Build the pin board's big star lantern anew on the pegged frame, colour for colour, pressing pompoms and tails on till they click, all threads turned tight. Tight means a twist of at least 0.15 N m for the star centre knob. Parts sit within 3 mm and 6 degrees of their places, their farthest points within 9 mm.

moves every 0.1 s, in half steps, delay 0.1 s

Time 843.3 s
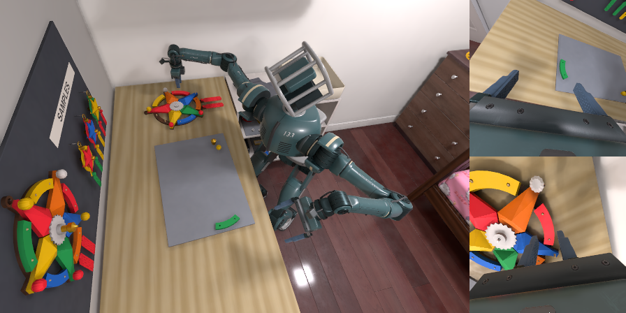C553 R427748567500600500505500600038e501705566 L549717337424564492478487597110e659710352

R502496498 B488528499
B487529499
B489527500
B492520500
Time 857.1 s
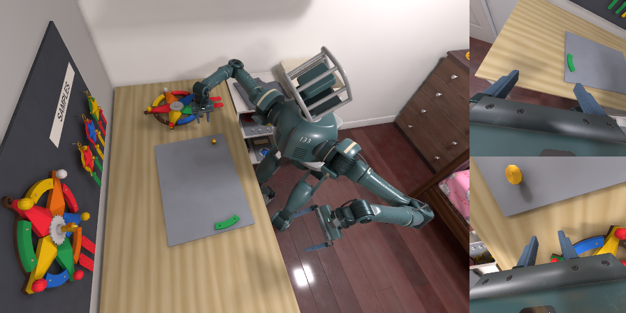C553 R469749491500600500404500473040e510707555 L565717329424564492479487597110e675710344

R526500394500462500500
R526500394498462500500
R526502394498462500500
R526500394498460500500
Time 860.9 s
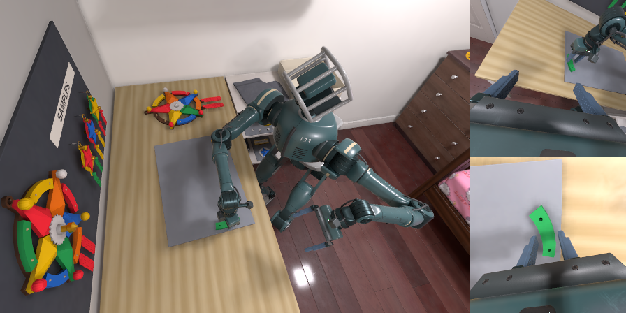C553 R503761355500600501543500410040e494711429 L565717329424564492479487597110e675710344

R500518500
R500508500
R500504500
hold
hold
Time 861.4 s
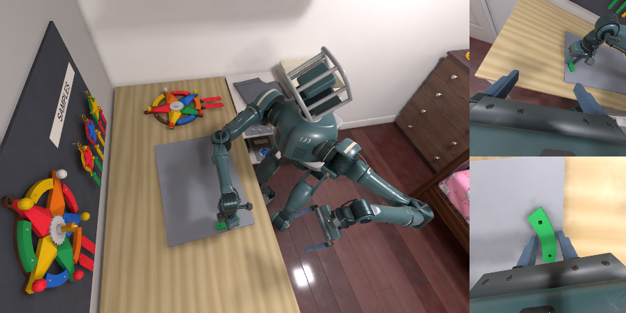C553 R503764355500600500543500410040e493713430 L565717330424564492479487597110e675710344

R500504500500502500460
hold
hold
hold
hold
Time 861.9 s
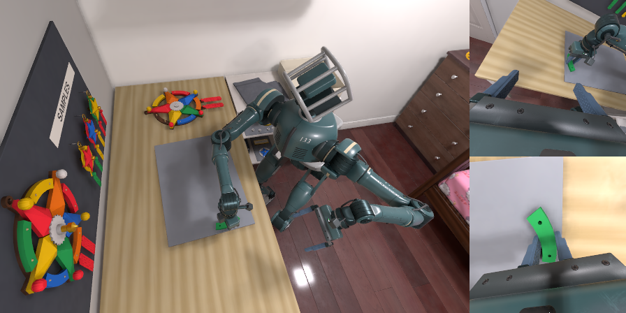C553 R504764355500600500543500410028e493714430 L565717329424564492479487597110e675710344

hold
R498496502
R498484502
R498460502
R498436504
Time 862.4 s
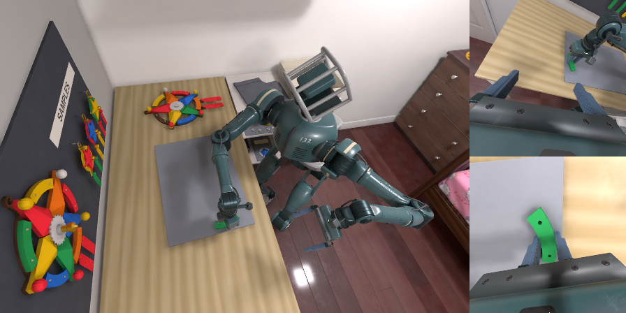C553 R503761355500600500543500410028e493712430 L565717329424564492479487597110e675710344

R486432523500504500500
R467448553500510500500
R449472580500516498500
R442488591500520498500
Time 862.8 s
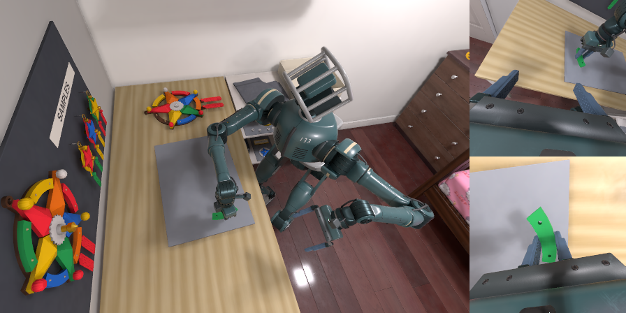C553 R499750363500600500538500408028e489707434 L565717329424564492479487597110e675710344

R441498597502520498500
R441500597502520500500
R439500597502520500500
R439500597502520500500
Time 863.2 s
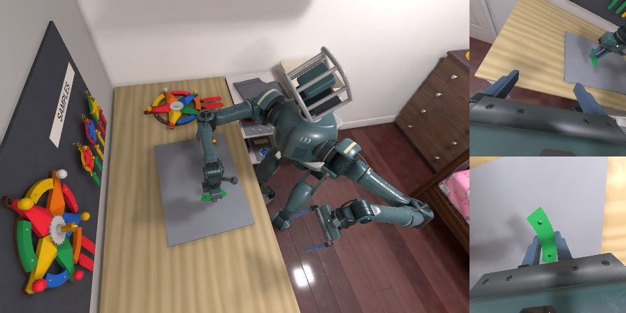C553 R486749382500600500525500403028e476708453 L565717329424564492479487597110e675710344

R439500597500520498500
R439500597500520498500
R439502599502520500500
R439500597502520500500
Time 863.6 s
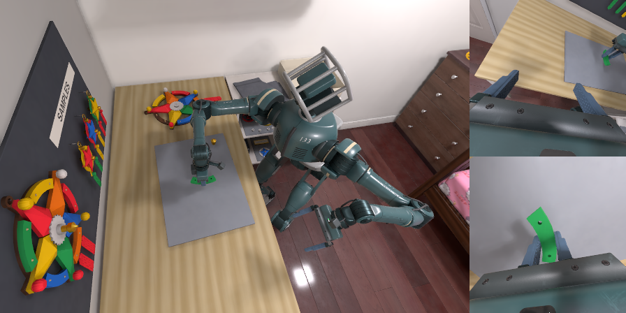C553 R473749402500600499510499401028e469709474 L565717329424564492479487597110e675710344

R439500597502520500500
R439500597500520500500
R439500597500520500500
R439500597500520500500
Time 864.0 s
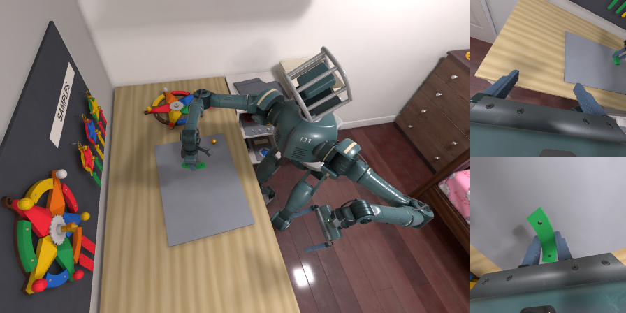C553 R460749422500600500496500400028e469710494 L565717329424564492479487597110e675710344

R439500597502520500500
R437500597502520500500
R437500597500520500500
R439500597500520500500
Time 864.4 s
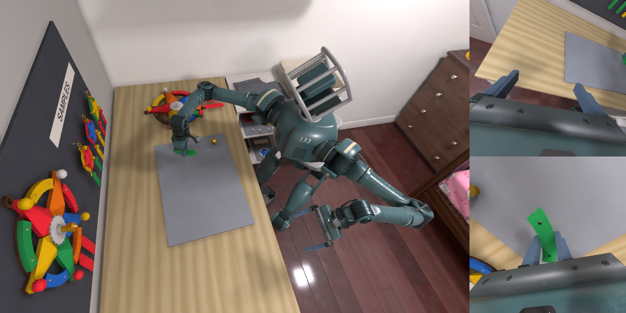C553 R447749442500600500481500402028e472710510 L565717329424564492479487597110e675710344

R439500599502520502500
R439500597502520502500
R439500597500520500500
R439500597500520500500
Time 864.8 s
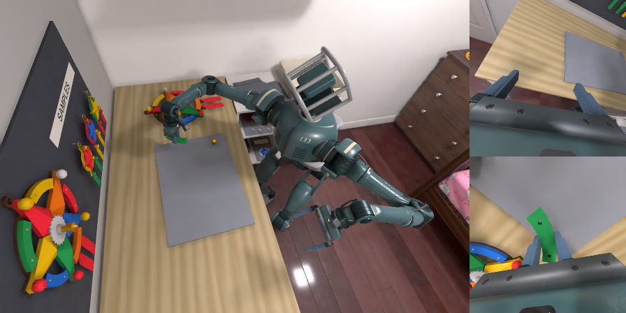C553 R434749462500600500467500406028e477710522 L565717329424564492479487597110e675710344

R439500599502520500500
R439500599502520502500
R439500597502520502500e509490515 Le500502500
R439498597500520502500
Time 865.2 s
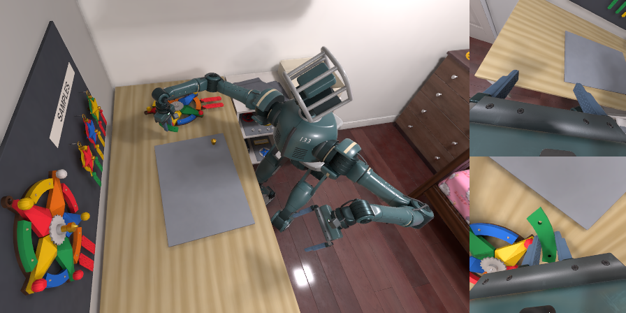C553 R421749483500600500454500411028e480710527 L565717329424564492479487597110e675710344

R439498597500520502500
R441500597502520500500
R446512585502516500500
R458532566502512502500
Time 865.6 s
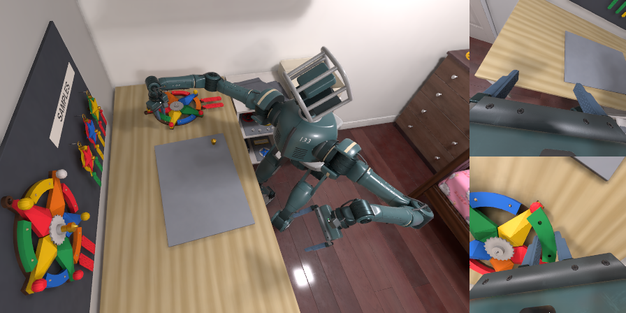C553 R409750503501600500442500419028e479709527 L565717330424564492479487597110e675710344

R474544544502508502500
R488540519
R496526504
hold
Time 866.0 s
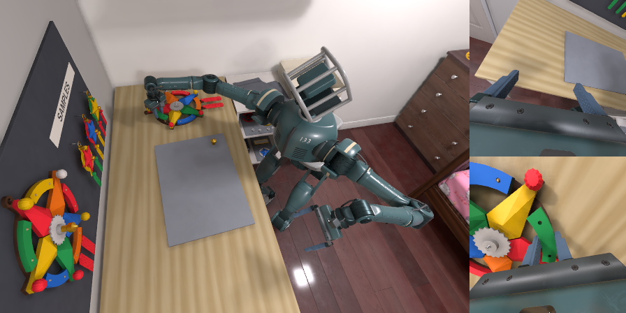C553 R404757510500600500438500422028e478710524 L565717329424564492479487597110e675710344

hold
R500500498
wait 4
R500502500500502500500
R502506500
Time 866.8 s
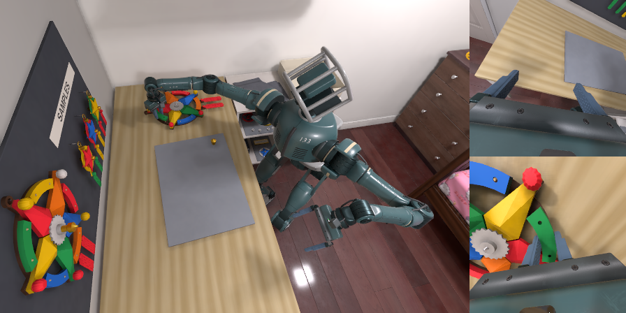C553 R404758510500600500438500422028e478710524 L565717329424564492479487597110e675710344

R502508500500502500500
R502508500500502500500
R500508500
R500508500
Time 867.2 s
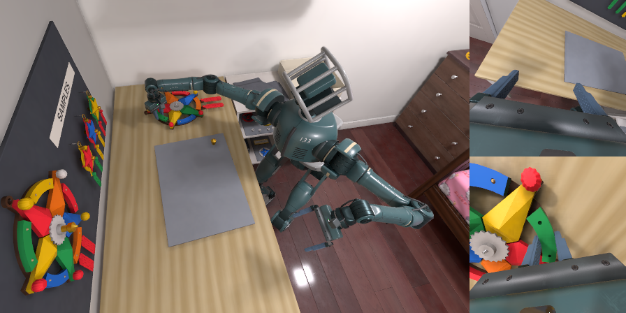C553 R404760510500600500437500423028e478711524 L565717329424564492479487597110e675710344

R500508500
R500508500
R500510500
R500512500
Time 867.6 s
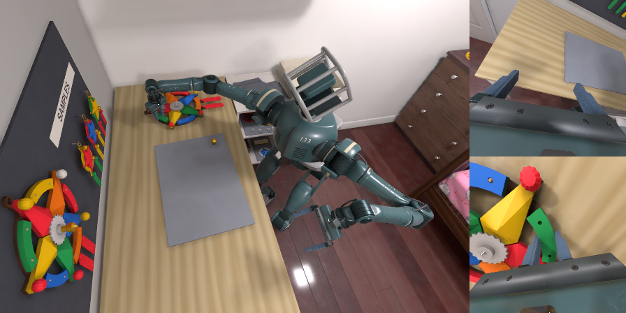C553 R404761510500600500437500423028e478711524 L565717329424564492479487597110e675710344

R500514500
R500514500
R498514500
R498514500
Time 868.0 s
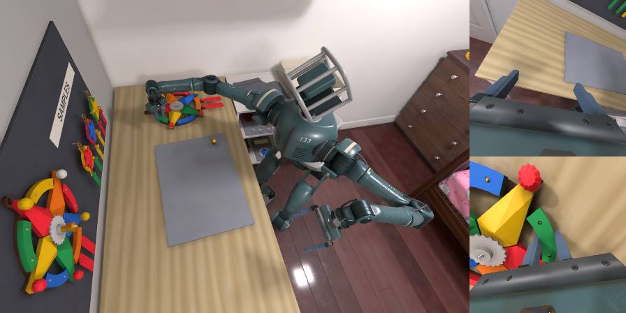C553 R404763510500600500437500423028e478712524 L565717329424564492479487597110e675710344

hold
R500504500
hold
R500502500500500500500
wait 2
R500502500500500500514
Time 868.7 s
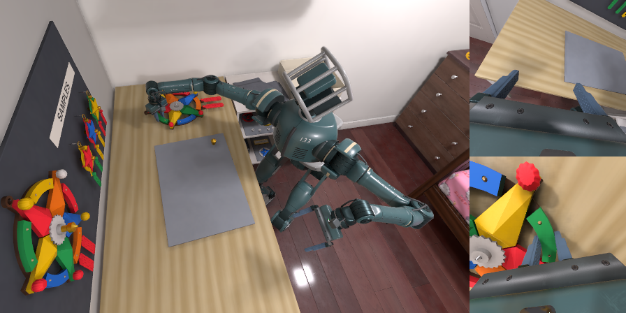C553 R404764510500600500436500423028e478712525 L565717329424564492479487597110e675710344

hold
R500500500
hold
hold
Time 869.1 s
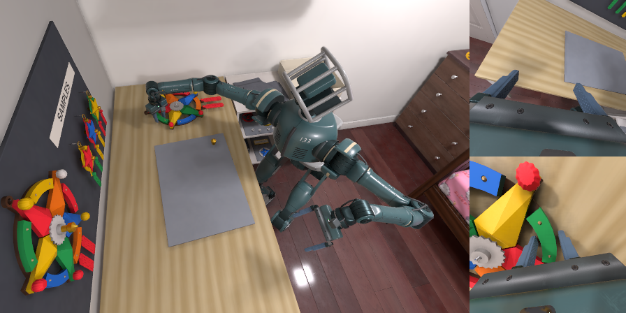C553 R404764510500600500436500423042e478712525 L565717329424564492479487597110e675710344

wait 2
R500498500
R500492500
R500484500
R500466498
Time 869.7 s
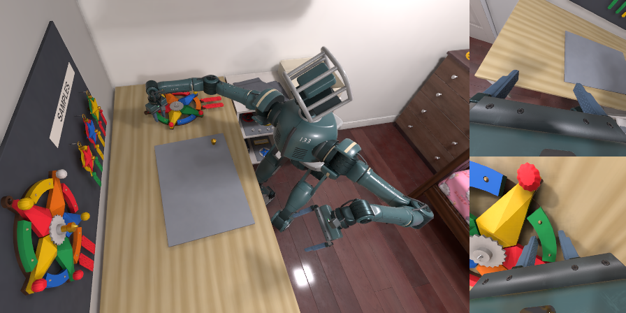C553 R404763510500600500436500423042e478712525 L565717329424564492479487597110e675710344

R502444496
R519438486500498500500
R551448470500496500500
R576468459500492500500
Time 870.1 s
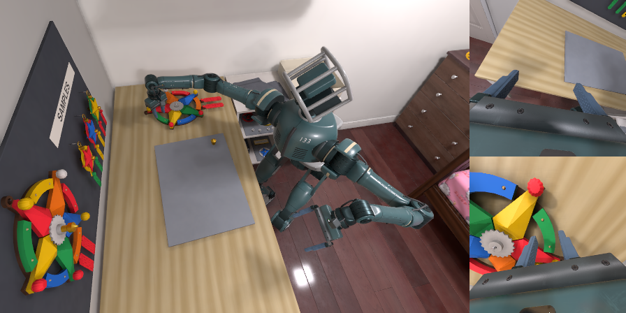C553 R407752508500600500437500422042e479709526 L565717329424564492479487597110e675710344

R591486450498492498500
R597498447498490498500
R599502445498490498500
R599502445498490498500
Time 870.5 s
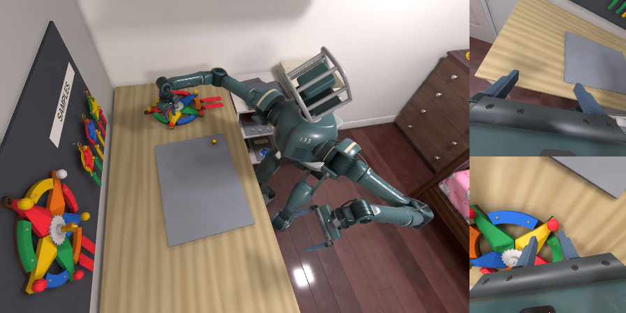C553 R426749498499600500442499418042e487709538 L565717329424564492479487597110e675710344

R599502445498492498500
R599502445498492498500
R599500445500490498500
R597500445500490496500
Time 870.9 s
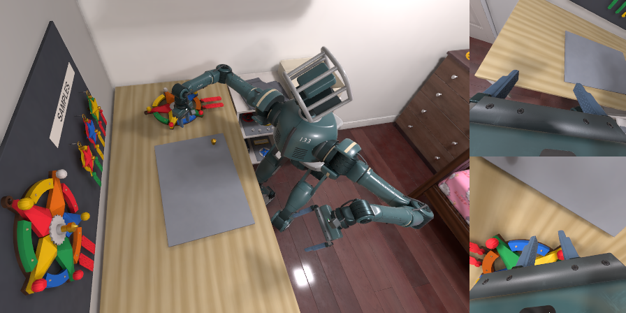C553 R446749488499600500447499415042e494708544 L565717329424564492479487597110e675710344

R597500445498492496500
R599500445498492498500
R599500445498490498500
R593502448498490498500
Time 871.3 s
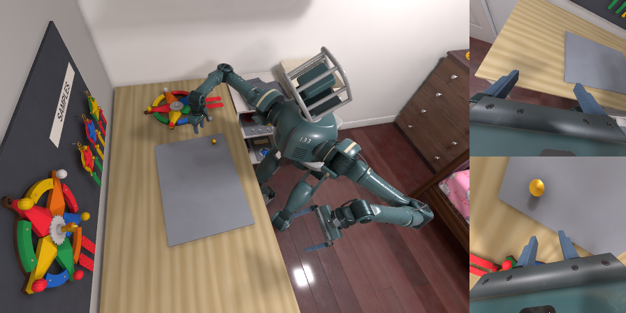C553 R466749477499600500453500412042e495708546 L565717330424564492479487597110e675710344

R583504453498492498500
R564508464500494498500
R540512478
R521512490
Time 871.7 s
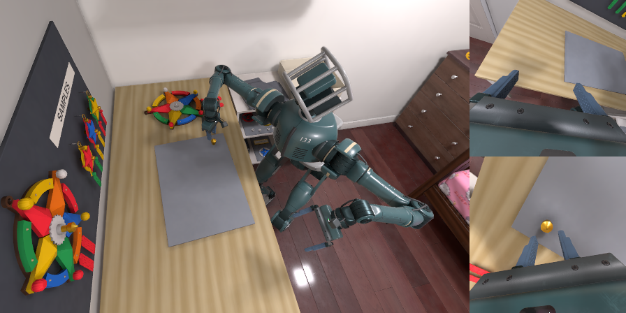C553 R482750469499600500458500409042e492708543 L565717329424564492479487597110e675710344

hold
R502502498
hold
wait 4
R498510502500498500500
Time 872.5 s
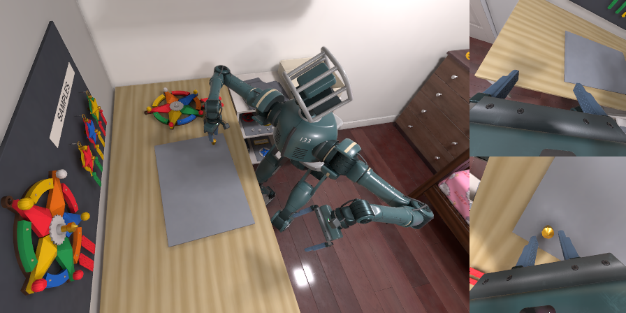C553 R483752468500600500458500409042e491708542 L565717329424564492479487597110e675710344

R496520504
R496532504
R498538502
R500536500
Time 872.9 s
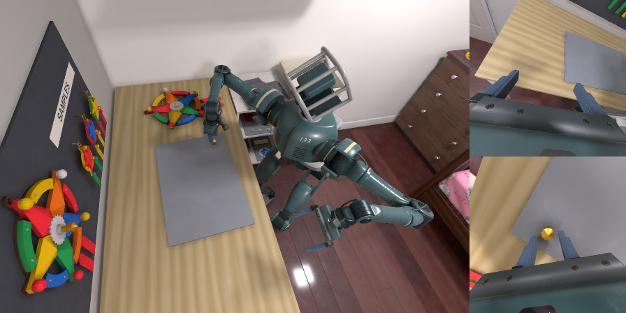C553 R483755468500600500459500409042e492709543 L565717329424564492479487597110e675710344

R500528500
R500514500
R500506500
hold
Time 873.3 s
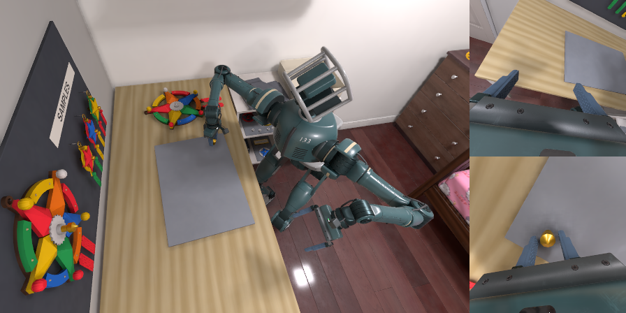C553 R483761468500600500459500409042e493709543 L565717329424564492479487597110e675710344

hold
hold
R500500500500500500460
R500500500500500500460
R500500500500500500463
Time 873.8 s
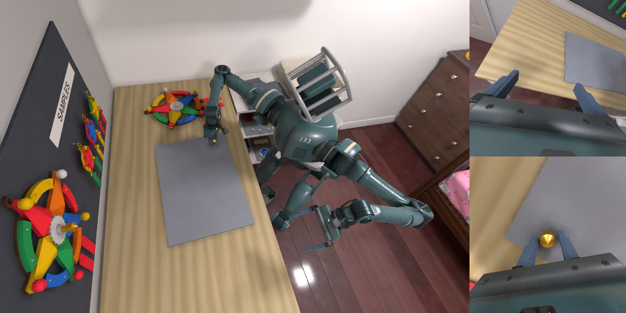C553 R483761468500600500459500409037e493709543 L565717329424564492479487597110e675710344

hold
hold
hold
R500492500
R500482500
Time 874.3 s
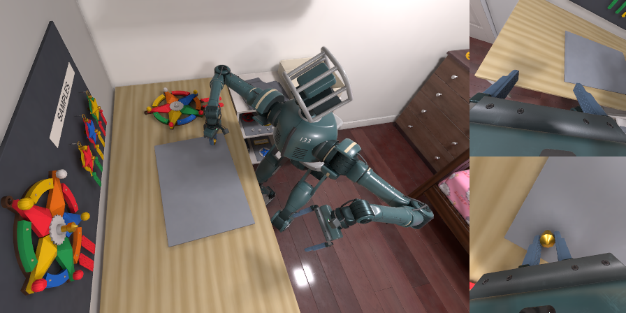C553 R483761468500600500459500409027e493709543 L565717329424564492479487597110e675710344

R500462500
R498440502
R484434517500496500500
R462448543500492500500
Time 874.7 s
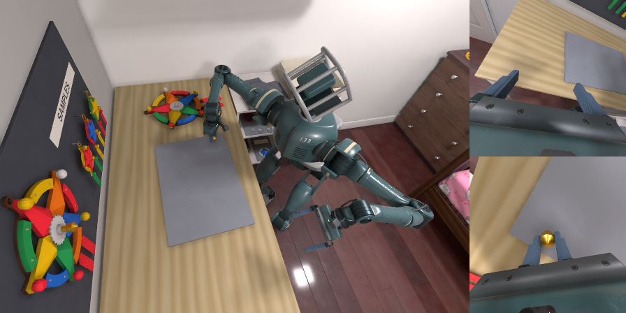C553 R482754469500600500459500409027e492708543 L565717329424564492479487597110e675710344

R442468567500490500500
R432486580500488500500
R428498586500486500500
R428502586500486500500e536500525
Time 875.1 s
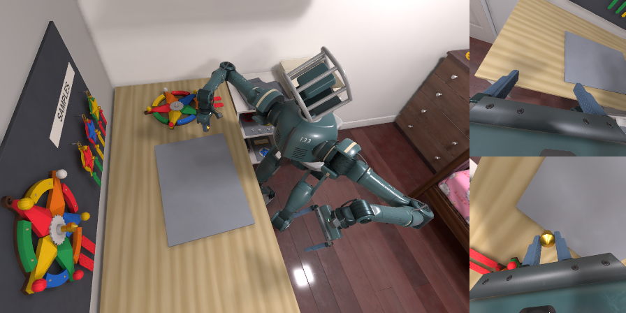C553 R472746480500600500465500406027e500707549 L565717330424564492479487597110e675710344

R428502586502486502500
R428502586502486502500
R428502586502486502500
R426500584500486502500
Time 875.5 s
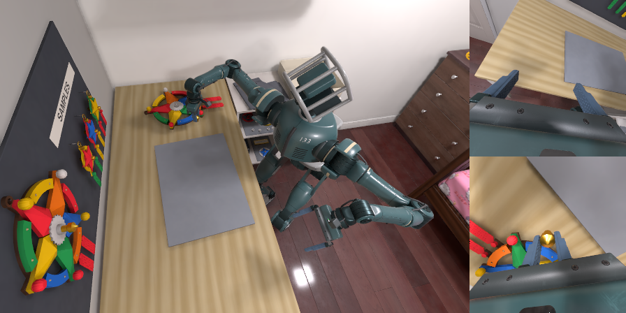C553 R457746498500600500475500403027e506706553 L565717329424564492479487597110e675710344

R426500584500486502500
R428500586502486500500
R428500584502486500500
R426500584502486502500
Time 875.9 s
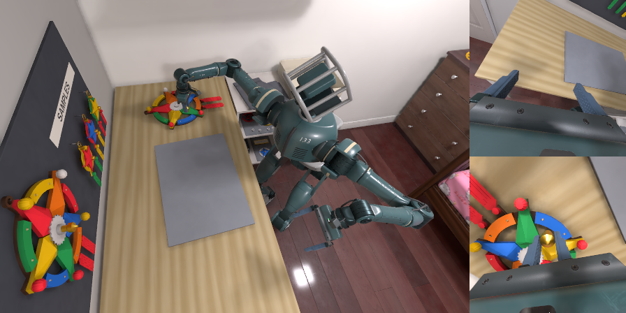C553 R442746515501600499484499401027e506705553 L565717329424564492479487597110e675710344

R431504578502486502500
R440508569502488502500
R457514550502490502500
R476520526
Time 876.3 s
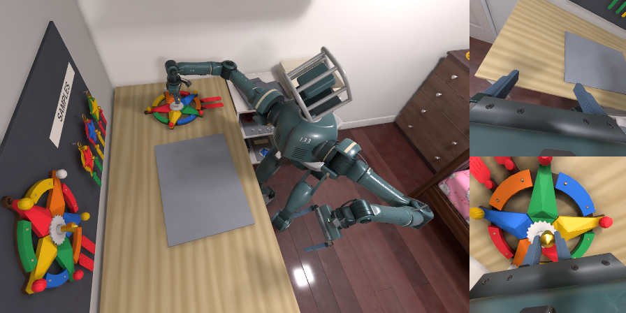C553 R428747531501600499493499400027e500706549 L565717330424564492479487597110e675710344

R489520509
hold
hold
hold
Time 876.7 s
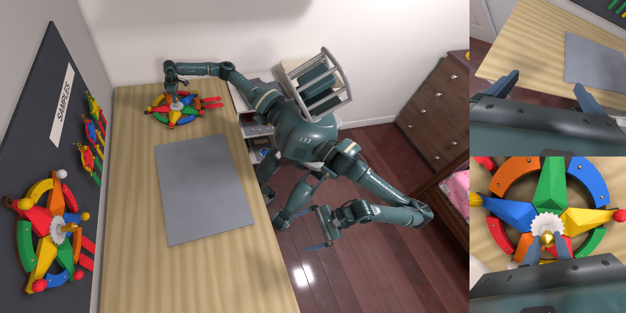C553 R425750535500600500496500400027e498706548 L565717329424564492479487597110e675710344

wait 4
R500502500
R500508500
R500510502
R498510502
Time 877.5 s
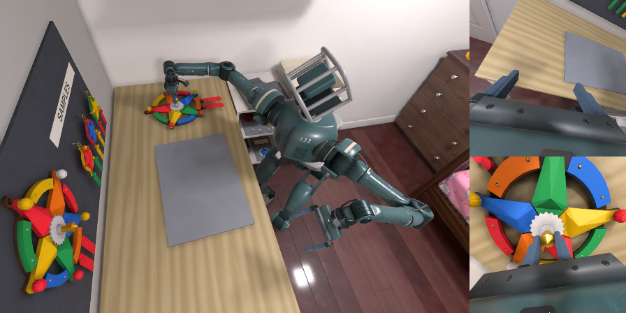C553 R425751535500600500496500400027e498706548 L565717329424564492479487597110e675710344

R498508502
R500508500
R500508500
R500508500
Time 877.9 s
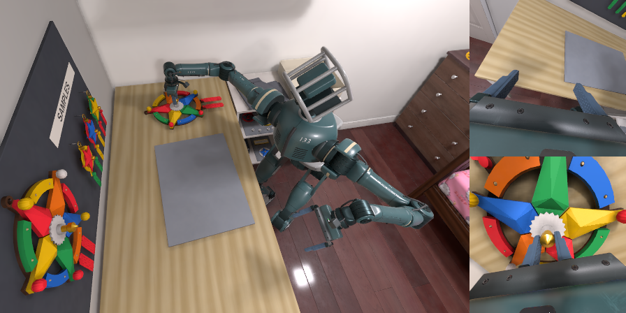C553 R424753535500600500496500400027e498706548 L565717329424564492479487597110e675710344

R500510500
R500510500
R500508500
hold
hold
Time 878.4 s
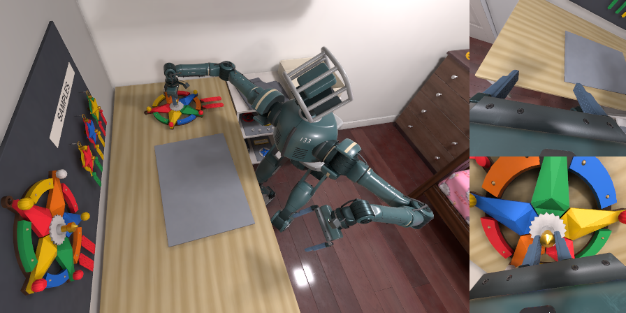C553 R424754535500600500496500400027e499706548 L565717329424564492479487597110e675710344

R500508500500522500500
R500508500500550500500e500506502
R500508500500580500500e500510502
R500506500500602500500
